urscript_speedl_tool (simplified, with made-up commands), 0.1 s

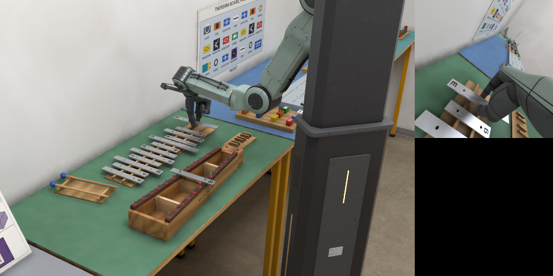R -21 939 2065, 1 100 3, 49 -3 87, 8, tips 20 36 148, 21 74 150, 9 53 77, -14 50 69. Base. Camera 994, 1 44 90, 100 -3 0

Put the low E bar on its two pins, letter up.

speedl(in_tool([-0.054, -0.172, -0.074, -0.01, 0.04, -0.93]), a=5)
rq_move(255)
set_thumb([0.000, 0.000, 0.000])
set_index([0.000, 0.000, 0.000])
set_middle([0.000, 0.000, 0.000])
set_ring([0.000, 0.000, 0.000])
set_base([0.000, 0.000, 0.00])
